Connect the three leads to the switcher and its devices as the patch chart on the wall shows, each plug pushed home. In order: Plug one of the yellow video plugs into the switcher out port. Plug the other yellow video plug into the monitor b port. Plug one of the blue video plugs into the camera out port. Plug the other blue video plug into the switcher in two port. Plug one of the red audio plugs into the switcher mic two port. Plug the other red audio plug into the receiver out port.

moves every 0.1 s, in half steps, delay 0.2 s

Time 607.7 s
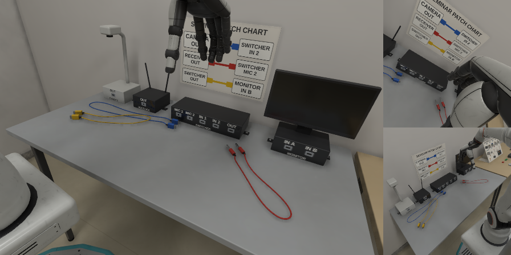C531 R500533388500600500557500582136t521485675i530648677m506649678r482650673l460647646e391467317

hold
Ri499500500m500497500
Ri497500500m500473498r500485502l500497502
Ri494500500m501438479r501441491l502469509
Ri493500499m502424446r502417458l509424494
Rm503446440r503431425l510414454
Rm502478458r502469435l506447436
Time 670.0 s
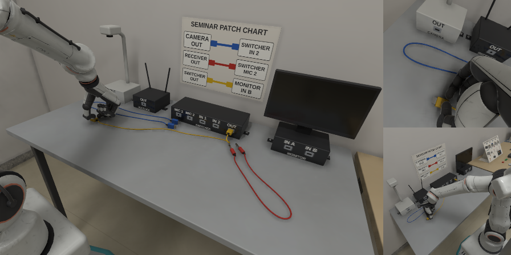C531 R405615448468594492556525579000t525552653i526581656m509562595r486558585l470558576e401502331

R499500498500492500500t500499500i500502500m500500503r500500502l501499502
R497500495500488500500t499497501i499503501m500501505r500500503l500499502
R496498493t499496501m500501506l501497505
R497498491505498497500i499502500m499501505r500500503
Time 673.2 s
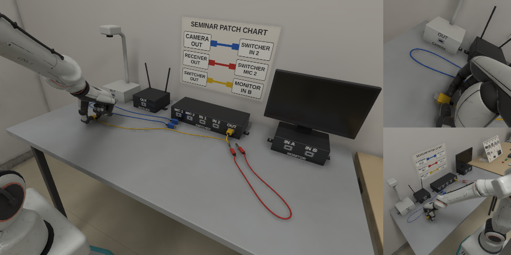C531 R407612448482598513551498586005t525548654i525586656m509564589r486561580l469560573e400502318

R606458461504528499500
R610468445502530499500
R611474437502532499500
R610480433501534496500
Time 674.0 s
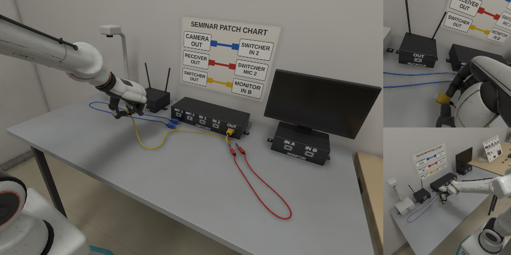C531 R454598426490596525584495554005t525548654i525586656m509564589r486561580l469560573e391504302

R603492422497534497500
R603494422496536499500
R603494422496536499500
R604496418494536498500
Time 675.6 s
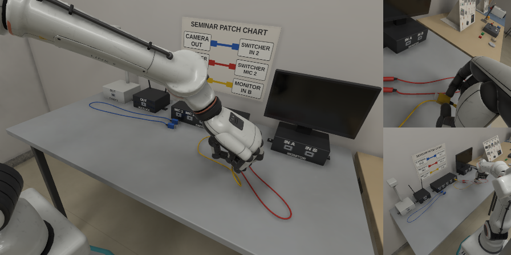C531 R543596358505598521594502466005t525548654i525586656m509564589r486561580l469560573e410502324

R606508431497522497500
R611510435499520498500
R614512448499518496500
R614518469497516495500
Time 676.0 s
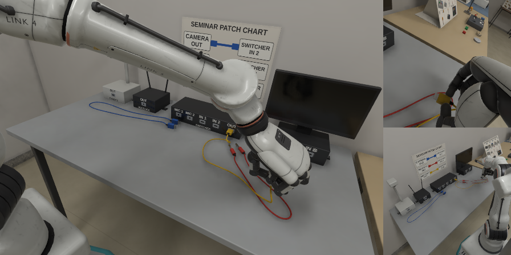C531 R566598344507598520588503452005t525548654i525586656m509564589r486561580l469560573e429507326

R610522502497512495500
R598528544499504496500
R576526581500498494500
R554526606498492493500
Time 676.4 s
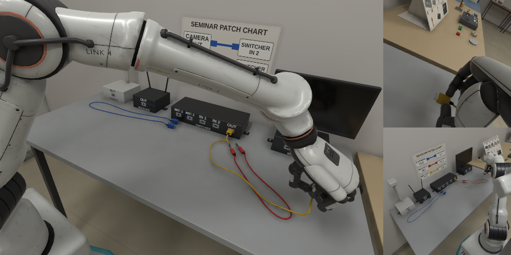C531 R586603345509598519585503447005t525548654i525586656m509564589r486561580l469560573e450517329

R538522611500490494500
R522516594501492496500
R510508564501494496500
R501502532
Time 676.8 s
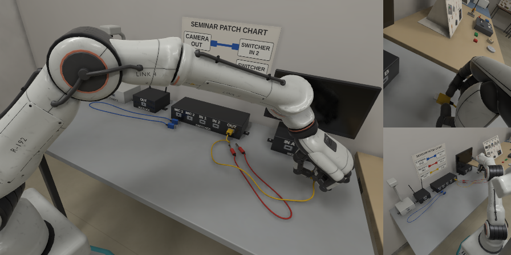C531 R595608366509598519587501452005t525548654i525586656m509564589r486561580l469560573e460527338

R499500510
hold
hold
hold
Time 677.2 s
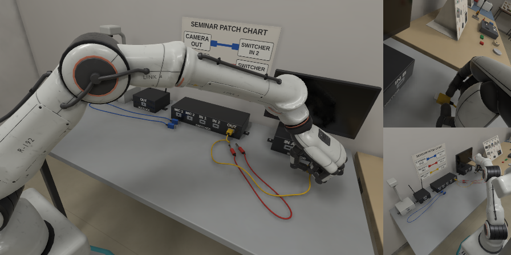C531 R596608370510598519588500453005t525548654i525586656m509564589r486561580l469560573e460528339

hold
R496496501
hold
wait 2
R517504542503504497500t500507498i502490495
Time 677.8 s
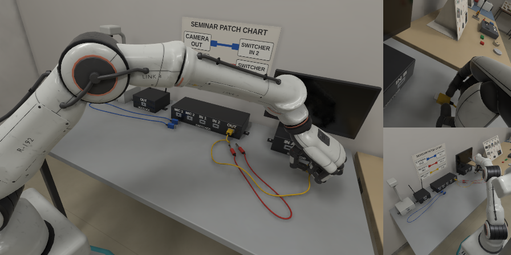C531 R596608370510598519588500453005t525548654i525586656m509564589r486561580l469560573e460527339

R534510581504508493500
R536514584502506494500
R530506561
R517498534
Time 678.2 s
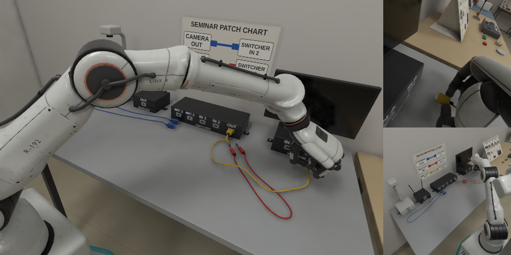C531 R601610381513597521587499450005t525548654i526585656m509564589r486561580l469560573e466536346

R508496521
R505496512
R505498510
R502498507501500498500
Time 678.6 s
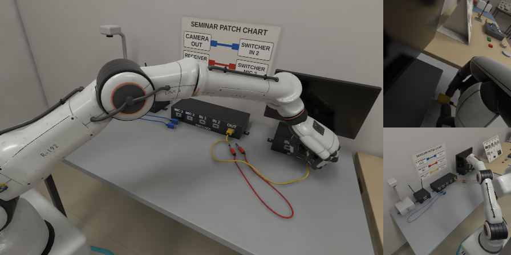C531 R604610388514597521586499449005t525548654i526585656m509564589r486561580l469560573e469541349

hold
hold
hold
R497498503t502512496i502485492m500499501l500499500
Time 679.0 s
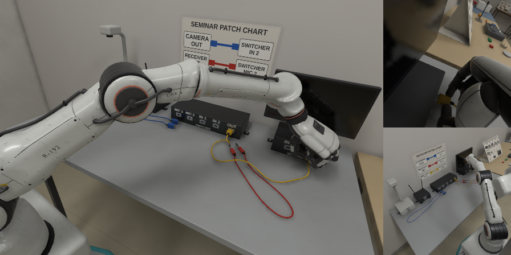C531 R605611389515597521586498449005t523548654i526586656m509564589r486561580l469560573e469542349

R498498506t503517493i504481489
R497498510i504480489m500499500
R498498514i503480488m500501499
R499498518i501479488
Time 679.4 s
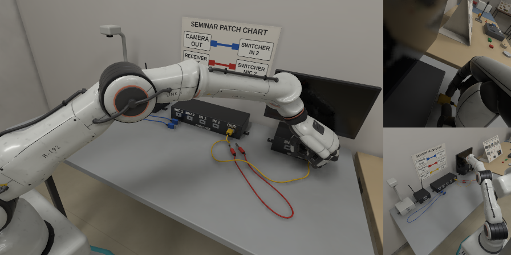C531 R605611389515597521586498449003t524550654i528586657m509563590r486561580l469559573e469542349

R499500518t504517493
R499500518
R500498521
R498498520
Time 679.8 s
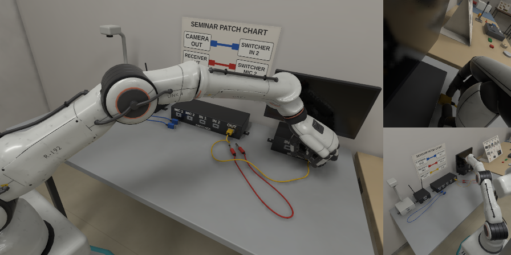C531 R606611391515597521586498449004t522549654i525586656m509564589r486561580l469559573e470543350

hold
R495500515
hold
hold
R494500505t505513495i503483490r499501499l501501499
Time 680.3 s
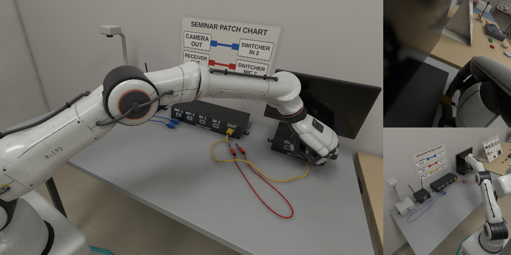C531 R606611391515597521586498449004t522550654i525586656m509564589r486561580l469559573e470544351

R492500498t505510497i503485492
R493500496t504508497i502487493
Rt503507498i502489494
Rt502506499i502490495
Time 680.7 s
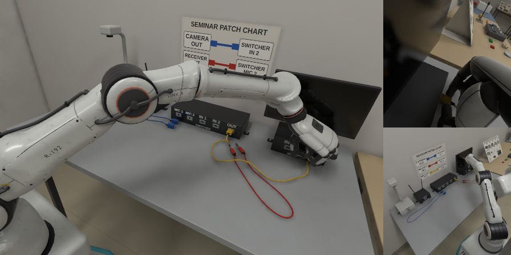C531 R605610391515597521586498449005t524549654i525586656m509564589r485561579l469560572e469543350

Rt502505499i502491495
Rt501504499i501493497
R498500501t500502499i500498499l500500501
Rt500500499i500501500l500500501
R498496499t500499500i500501500l501500500
R498492499t500498500i500502500l501500499
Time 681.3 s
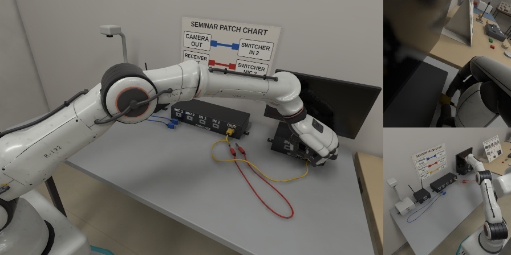C531 R605611391515597521586498449006t524548654i525587657m509564589r485561579l468560572e469543350

R498478499t500497500
R496464499502502501500t500494501i499505500m500499502r500499502l500499502
R488454492508516502500t500494500m500499508l502496504
R472452488515532505500m500499508r501497508l501498505
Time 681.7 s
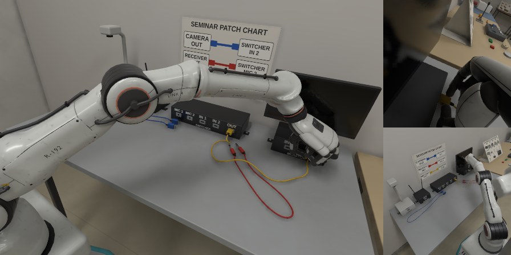C531 R605607391515597522586498449011t524544654i525589657m509564590r485561579l468560572e469543350

R443444496523544507500m500500509r500498505l501498508
R416440508524548511500m500499508r500498509
R397446524521548513500m499499507l500500504
R388460533518544516500r500499506l501500502
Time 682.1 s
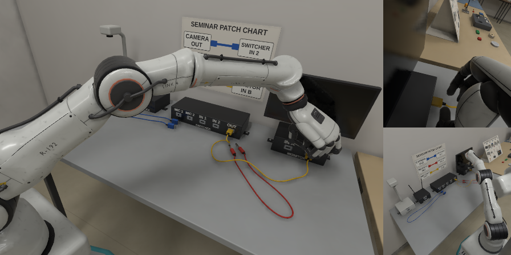C531 R597598390518594530571510430017t524540654i524593657m509563600r486558586l469556579e463534349

R381472542514536517500t501500500r500500503l501500502
R382478546510532515500m500500501
R383484551506528514500l500499502
R385490551504524514500
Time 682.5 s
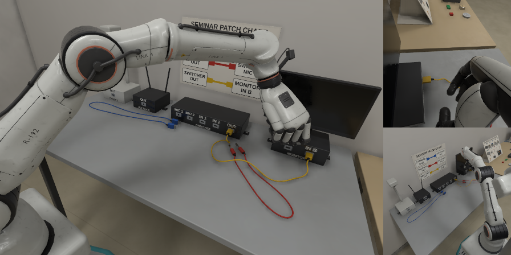C531 R574590398520591537545526414016t524540654i524593657m508562605r486557593l470556583e450523350

R383496555504524514500
R381498556504524514500l501500500
R383502557500522513500
R385506556498520512500
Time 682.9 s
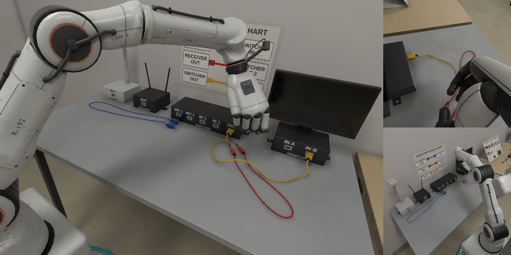C531 R546588411521590538523533408016t524540654i524593657m509562605r486557594l469555584e440517352

R385512557498520512500
R389514557497520510500
R389516557497520510500
R386522560495522509500
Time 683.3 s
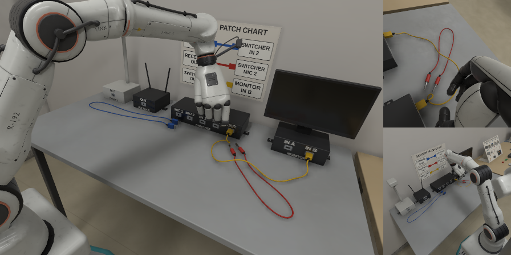C531 R525590421521592534508533406016t524540654i524593657m509562605r486557594l470555584e433516357

R389528559494524507500
R392534555492524506500
R392544553490528505500
R396550555489532503500
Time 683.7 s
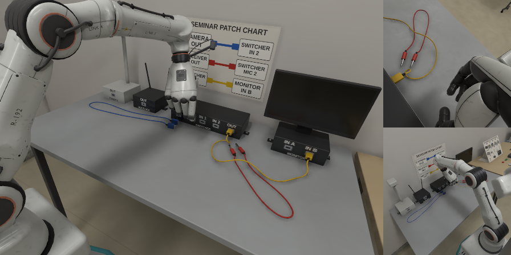C531 R502595434523594527490529405016t524540654i524593657m509562605r486557594l470555584e428518365

R417548542487532500500
R441540528489526501500
R469524514496514501500
hold
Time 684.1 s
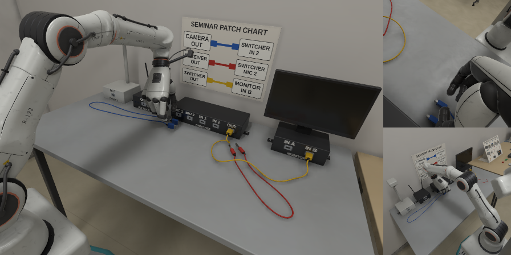C531 R482605443527596512468521408016t524540654i524593657m509562605r486557594l470555584e426526376

R499498498501500502500
hold
hold
hold
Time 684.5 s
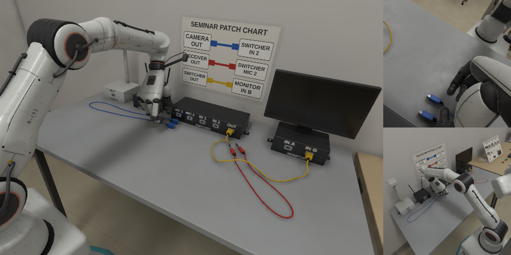C531 R479607444527596510464519409016t524540654i524593657m509562605r486557594l470555584e426527377

hold
R503500497
hold
hold
hold
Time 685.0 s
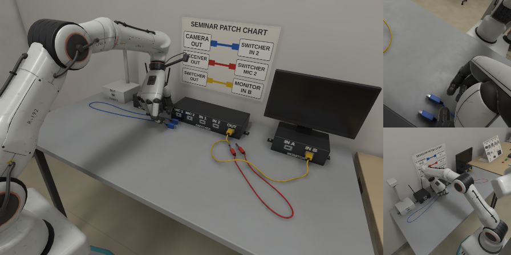C531 R480607444527596510464519409016t524540654i524593657m509562605r486557594l470555584e427527377

R518514489t500505501i501495500
R532530483502502501500
R525536485t500504500i501494500
R508528494t500502500i500494500
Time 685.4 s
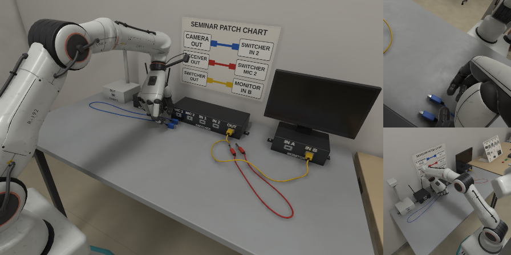C531 R483611442526596510464520409011t524544655i525590657m509562605r486557594l470555584e428528377

R499516498i500494500
Rt500502500i501494500
Rt500503500i501494499
Rt500504500i501494500
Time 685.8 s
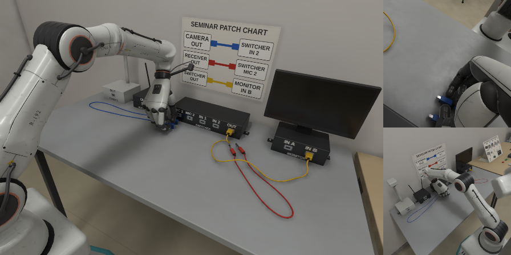C531 R484615442527596510463520409006t525546655i525584657m509562605r486557594l470555584e429528377

Rt499504500i500494500
R499498496t500500499i500499499
R493496481498500501500t500502498i500498497m500500499r500500499l500500499
R486494464495500503500t501504497i501496496m500500495r500500496l501500496
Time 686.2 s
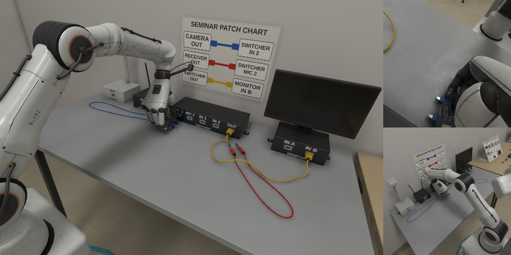C531 R484615442526596510463520409000t524549655i526579658m509562605r486557594l470555584e429528377

R482494455493500502500t501505498i501495497
R482496455491500503500m500500495r500500496l501501496
R483500458488500505500t500505499i501494498m500500496r500500496l501501496
R485504460486500504500m500500496r500501496
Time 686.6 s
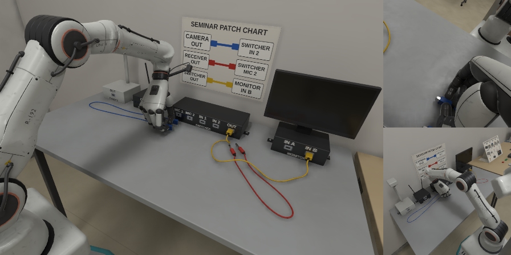C531 R481614434525597507463516408000t525550653i526579656m509562601r486557590l470555581e427523373

R489502474491502503500m500500496r500501496l500501497
R495500490i501494497m500500496r500501496l500501497
R499500496498500501500m500500496r500501496l500501497
R501500498m500500496r500501496l500501497
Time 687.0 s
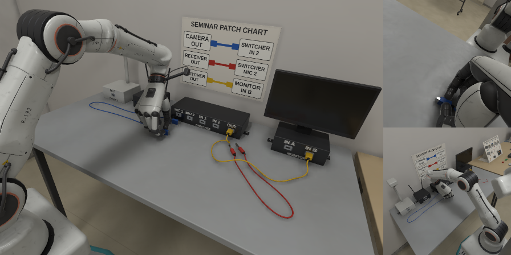C531 R478615428523597501463509408000t525550654i526578657m509562595r486558585l470557576e426522372

hold
Rt500504499i500496498m500501498
Rt500501499i500498499m500500501r500500501l500500501
Rt500499500i500501500m500500502
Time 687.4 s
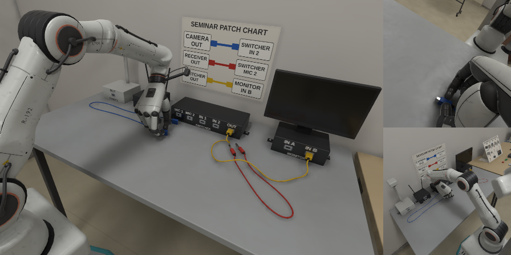C531 R479615428522598500463508407000t525550654i526578657m509562591r486558581l469558573e426523372

Rt500499500
Rt500498500i500502500
Rt500497500i500502500
Rt500495500i499506500m500500502r500499502l501499502
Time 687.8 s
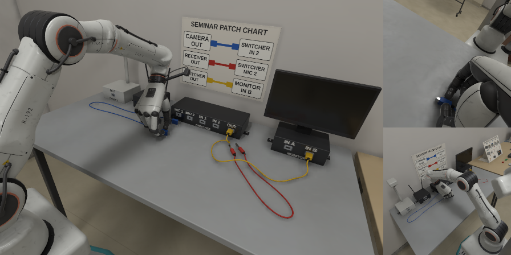C531 R479615428522598500463508407002t524548654i526580657m509562592r486558582l469558574e426523372

Rt500497500i499506499m500499507r499500505l500500504
Rt500500501i499505500m500500509r500499505l501498507
Rt500502501m500500508l500499505
Rm500501505r500500503
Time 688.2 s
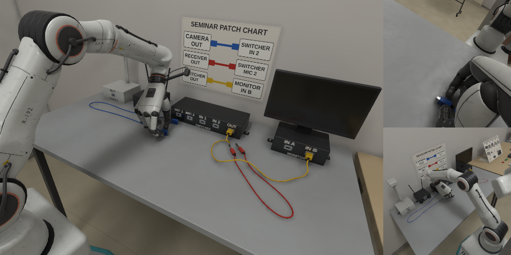C531 R479615428522598500463508407008t524545654i525587657m509561600r486557587l469557580e426523372

Rt500501500m500500503r500500503l500500502
Rm500500503l501500502
Rr500500503l501500502
Rr500500503l501500502
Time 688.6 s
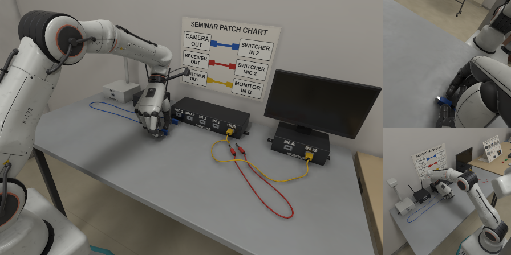C531 R479615428522598500463508407007t525546655i525587657m509561604r486557590l469556582e426523372

Rr500500503l500499502
hold
R499496498502502499500t500503500i501497500
R492488498514508494500t500505500i501494500
R489478497526512489500
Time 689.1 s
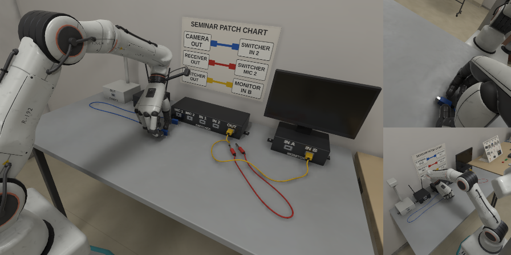C531 R479615428522597500463508408007t525546655i525587657m509561605r486557594l469555585e426523372

R489480495531508486500t500503500i500496500
R493492494531502486500t500498500
R497500495521500492500t500501499i500497499m500500499r499500499l501500499
R497502495t500501500i500499500m499500500r499500500l501500500
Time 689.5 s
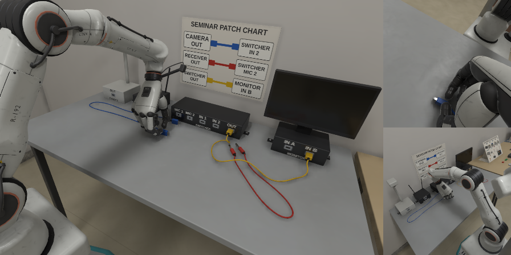C531 R477612428531594516459528413000t525551655i526582657m509561605r486557594l469555585e420513360

R501504498t500502500i500498499
R501504502t500502500i500501500r500500501
R504502507497500503500
R505502510493500504500
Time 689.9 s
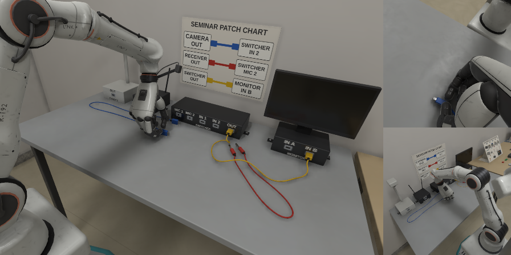C531 R477613428534592522460535415000t525552654i526580657m509561605r486557593l470555585e419512358

R508504515483500508500
R509506517478500510500t499500501
R511508518478500510500
R510508515484500506500i499499500
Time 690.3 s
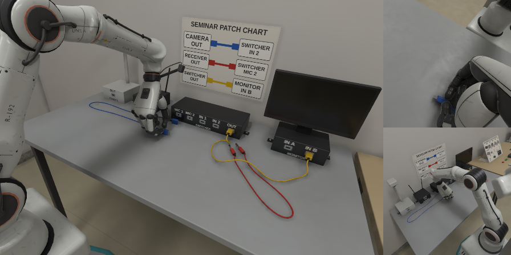C531 R478613431529595514458525413000t525552654i526581657m508561605r486557594l470555585e424518367

R504506507501500498500t500501500i500499500
R498502499515500492500
R497498497515500492500i500501501
Ri500502502
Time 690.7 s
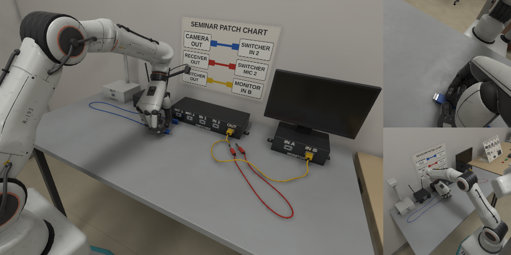C531 R480614433528595510458522412000t524553655i526579655m508561605r486557594l470555585e425521370

hold
R501500498
Ri499502502
Rt500504500i500498502
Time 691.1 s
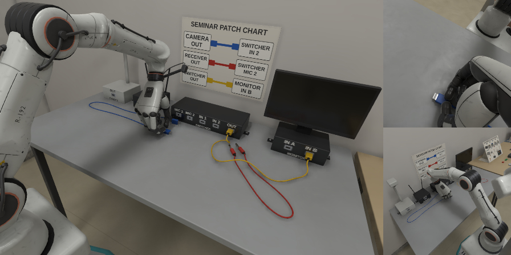C531 R479614433530595513458525413000t524553655i527580656m508561605r486557594l470555585e424519368

R499502496t500505500i500496501
R499502496497500503500t500505500
R501498496483498509500t500501499i500499500
R502498499471500514500t501504498i501497499m500500498r500500498l500500498
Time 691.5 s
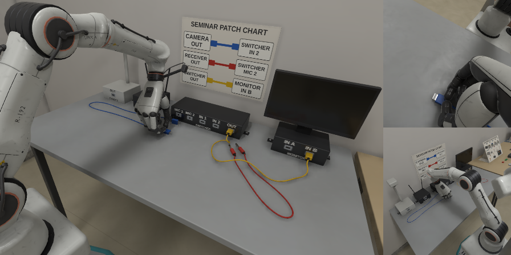C531 R479614433529595512458524412000t524557655i527576656m508561605r486557594l470555585e424519368

R500500500471500512500m500500496r500500496l500500497
R499502498476500510500t501506497i500494497m501500495r500500496l501500496
Rt501507496i500493496m501500495r500500496l501501496
R501500498496502501500m500500495r500500496l501501496
